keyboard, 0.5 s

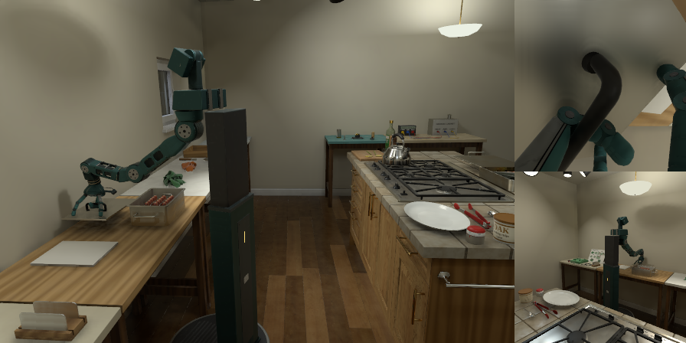R -844 601 1625, -5 90 -43, -10 -44 -89, 105, tips 0 21 98, 70 41 154, -70 40 153. Base. Camera 685, -1 24 97, 100 3 0

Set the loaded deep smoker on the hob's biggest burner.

> r45 w1 x1
